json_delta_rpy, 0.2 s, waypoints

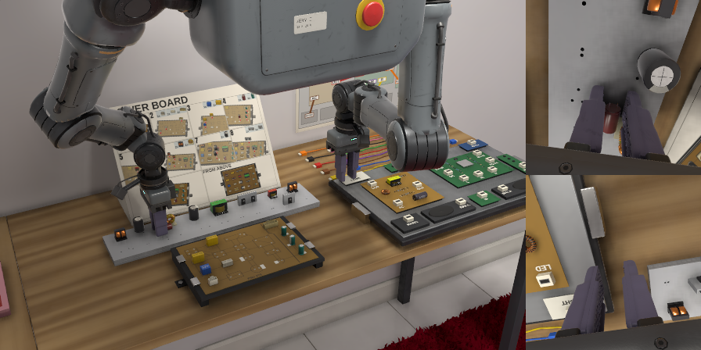R 329 -320 92, 0 0 -100, 0 100 0, 22. L 439 141 14, 0 -1 -100, 100 -1 1, 21. Base. Camera -787 451 840, 79 -38 -49, -45 -89 -2

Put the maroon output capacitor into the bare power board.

{"right": {"position": {"x": 0.0, "y": 0.1, "z": 0.0}}, "left": {"position": {"x": 0.1, "y": 0.0, "z": 0.2}, "rotation": {"roll": 0.0, "pitch": -0.1, "yaw": 0.0}, "grip": 0.00}, "base": {"forward": -0.2, "left": 0.0, "turn_left": 0.0}}
